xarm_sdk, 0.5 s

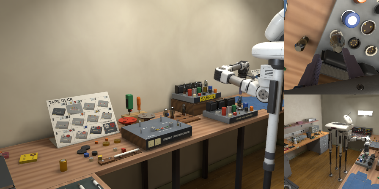R 669 -361 175, 5 3 -100, -58 82 0, 42. Base. Camera -560 1444 610, 81 -55 -21, -57 -82 -3
arm.set_servo_cartesian([669.3, -361.3, 174.8, -179.8, 3.3, -144.7])
arm.set_gripper_position(324)
base.move(0.0, 0.0, 0.0)

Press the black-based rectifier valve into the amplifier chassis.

arm.set_servo_cartesian([685.9, -382.4, 175.2, -179.5, 2.7, -122.7])
base.move(0.1, -0.1, 0.0)
